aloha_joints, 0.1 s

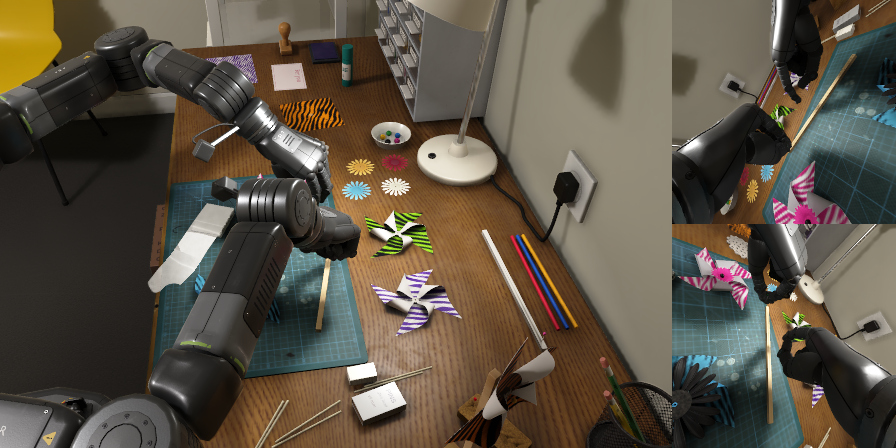R joints 117 29 -85 91 -97 64 -160, 628 -28 811, 1 -2 -100, 71 70 0, 0, tips 33 78 95, 29 109 122, 6 40 64, -10 38 59, -22 37 54. L joints 115 44 -82 104 70 -61 23, 635 114 819, 21 5 -98, -76 64 -13, 0, tips 17 -49 122, 16 -56 126, 4 -52 123, -10 -40 66, -22 -40 60. Torso joints 77. Camera 520 -628 1454, 16 72 -68, 98 -22 0
[2.007, 0.759, -1.439, 1.815, 1.221, -1.068, 0.400, 0.00, 0.017, -0.049, 0.122, 0.016, -0.056, 0.126, 0.004, -0.052, 0.123, -0.010, -0.040, 0.066, -0.022, -0.040, 0.060, 2.046, 0.508, -1.479, 1.591, -1.700, 1.113, -2.792, 0.00, 0.033, 0.078, 0.095, 0.029, 0.109, 0.122, 0.006, 0.040, 0.064, -0.010, 0.038, 0.059, -0.022, 0.037, 0.054, 0.077]

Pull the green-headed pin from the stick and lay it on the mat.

[2.068, 0.703, -1.512, 1.939, 1.054, -1.246, 0.665, 0.00, 0.016, -0.051, 0.121, 0.016, -0.056, 0.126, 0.004, -0.050, 0.122, -0.010, -0.040, 0.067, -0.021, -0.040, 0.060, 2.098, 0.501, -1.525, 1.582, -1.742, 1.139, -2.768, 0.00, 0.033, 0.078, 0.095, 0.029, 0.109, 0.122, 0.006, 0.040, 0.065, -0.010, 0.038, 0.059, -0.022, 0.037, 0.055, 0.078]
